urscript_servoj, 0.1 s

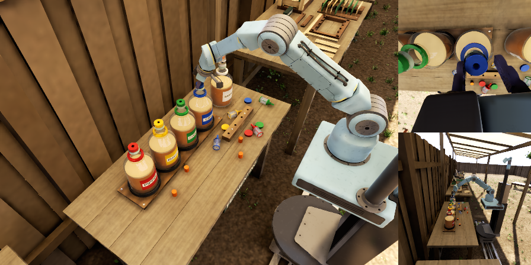R joints -14 51 -22 82 27 39 -47, 726 25 275, 34 6 -94, 18 -98 0, 50. Torso joints 592. Base. Camera 149 845 1050, 39 -55 -74, -83 -55 -3
servoj([-0.2460, 0.8922, -0.3889, 1.4326, 0.4770, 0.6874, -0.8116])
rq_move(79)
set_torso([0.592])
set_base([0.000, 0.000, 0.0000])

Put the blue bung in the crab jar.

servoj([-0.2565, 0.8791, -0.3970, 1.4351, 0.4664, 0.7002, -0.8034])
set_base([0.000, 0.000, 0.0001])
